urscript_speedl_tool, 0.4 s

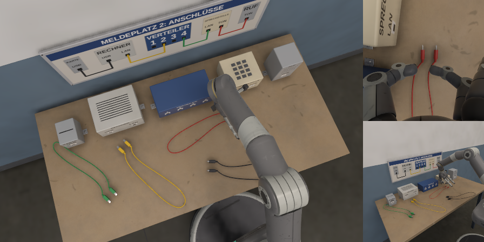R 220 1143 339, 26 97 1, 47 -11 -87, 24, tips 0 -25 158, 30 125 157, 0 22 160, -30 125 157. Base. Camera 2025, 1 97 24, 100 -1 0

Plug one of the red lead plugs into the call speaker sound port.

speedl(in_tool([0.004, 0.000, 0.113, 0.01, 0.00, -0.02]), a=5)
rq_move(215)
set_thumb([0.000, 0.000, 0.000])
set_index([0.000, 0.000, 0.000])
set_middle([0.000, 0.000, 0.000])
set_ring([0.000, 0.000, 0.000])
set_base([0.000, 0.000, 0.000])
